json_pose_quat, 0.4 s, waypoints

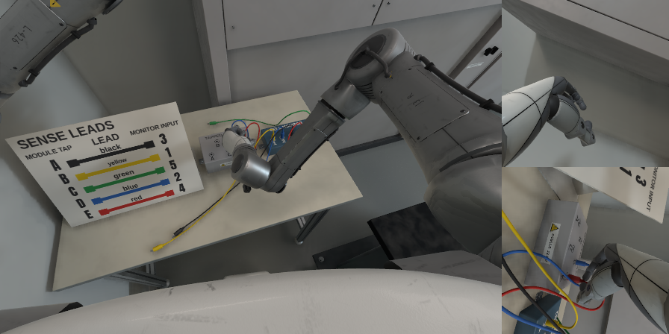R 603 -47 111, 69 -50 -52, 58 81 0, 0, tips 18 40 123, 19 62 124, 7 47 80, -11 44 71. L 704 250 549, 51 50 -70, -85 18 -49, 13, tips 16 -30 122, 18 -71 124, 6 -47 80, -11 -44 71. Base. Head -7 58. Camera 125 -7 696, 52 -6 -85, -12 -99 0
{"right": {"position": [0.603, -0.047, 0.111], "rotation": [0.467, 0.268, 0.829, -0.151], "gripper": 0.000, "thumb": [0.018, 0.040, 0.123], "index": [0.019, 0.062, 0.124], "middle": [0.007, 0.047, 0.080], "ring": [-0.011, 0.044, 0.071]}, "left": {"position": [0.704, 0.250, 0.549], "rotation": [0.388, -0.639, 0.664, 0.001], "gripper": 0.013, "thumb": [0.016, -0.030, 0.122], "index": [0.018, -0.071, 0.124], "middle": [0.006, -0.047, 0.080], "ring": [-0.011, -0.044, 0.071]}, "base": [0.000, 0.000, 0.000], "head": [-0.117, 1.012]}

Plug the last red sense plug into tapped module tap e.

{"right": {"position": [0.602, -0.046, 0.109], "rotation": [0.466, 0.273, 0.828, -0.148], "thumb": [0.020, 0.061, 0.114], "index": [0.023, 0.041, 0.114], "middle": [0.007, 0.047, 0.077], "ring": [-0.011, 0.044, 0.068]}, "left": {"thumb": [0.016, -0.029, 0.122], "middle": [0.007, -0.047, 0.079], "ring": [-0.011, -0.045, 0.070]}, "base": [0.000, 0.000, 0.001], "head": [-0.116, 1.012]}
